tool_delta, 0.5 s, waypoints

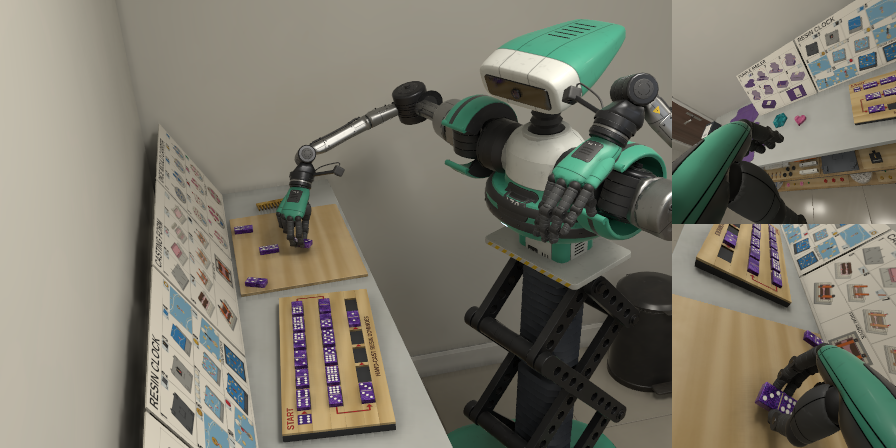R -158 947 1737, 0 100 -3, -36 -3 -93, 20, tips 15 29 124, 24 64 126, 6 65 125, -10 40 61, -21 40 56. L 328 573 1062, -3 100 -1, 83 3 55, 96, tips 15 12 123, 21 -106 124, 4 -106 125, -13 -107 122, -28 -104 102. Base. Camera 992, -3 46 89, 100 7 0

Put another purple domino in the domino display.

R564583483500500524485t502516496i499491497m500491497r499501496l500501497 L500500500 B500500500
